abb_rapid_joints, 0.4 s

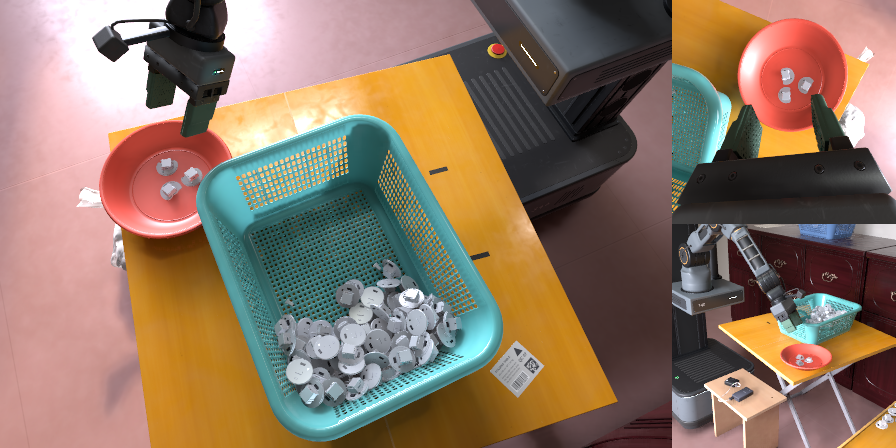R joints 0 48 82 -141 -23 -58, 691 49 140, 50 25 -83, 43 -90 0, 57. Torso joints 290. Camera 660 485 683, -16 -35 -92, -92 40 1
MoveAbsJ [-0.2,48.0,82.4,-141.3,-22.9,-57.8], vmax, fine, tool0;
g_MoveTo 56.6;
Set_torso [289.6];

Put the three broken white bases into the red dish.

Stop;
